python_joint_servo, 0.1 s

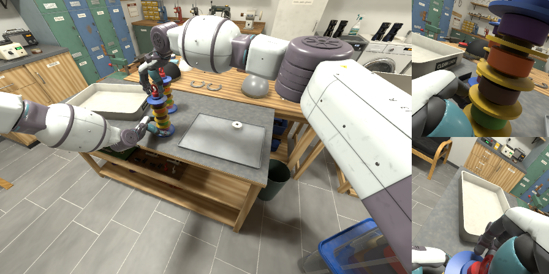R joints 118 8 -91 64 91 -54 2, 869 206 252, 1 -2 -100, 58 82 -1, 50, tips 21 23 153, 34 93 154, 9 93 154. L joints -55 141 32 93 145 34 28, 865 209 35, 40 -68 -62, -90 -40 -14, 87, tips 32 -5 153, 30 -110 155, 10 -115 154. Torso joints 459. Base. Head -2 45. Camera 205 -5 600, 71 -3 -70, -4 -100 0
right.servo_j([2.066, 0.137, -1.592, 1.115, 1.590, -0.950, 0.027])
right.gripper.move(0.050)
right.move_thumb(0.021, 0.023, 0.153)
right.move_index(0.034, 0.093, 0.154)
right.move_middle(0.009, 0.093, 0.154)
left.servo_j([-0.955, 2.455, 0.563, 1.622, 2.536, 0.590, 0.489])
left.gripper.move(0.087)
left.move_thumb(0.032, -0.005, 0.153)
left.move_index(0.030, -0.110, 0.155)
left.move_middle(0.010, -0.115, 0.154)
torso.move(0.459)
base.move(0.000, 0.000, 0.000)
head.move(-0.038, 0.779)

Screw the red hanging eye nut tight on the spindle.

right.servo_j([2.007, 0.096, -1.481, 0.976, 1.744, -1.046, -0.405])
right.move_middle(0.009, 0.092, 0.154)
left.servo_j([-0.975, 2.468, 0.560, 1.607, 2.548, 0.595, 0.488])
left.gripper.move(0.085)
left.move_thumb(0.021, -0.005, 0.153)
left.move_index(0.030, -0.111, 0.155)
left.move_middle(0.006, -0.110, 0.154)
torso.move(0.458)
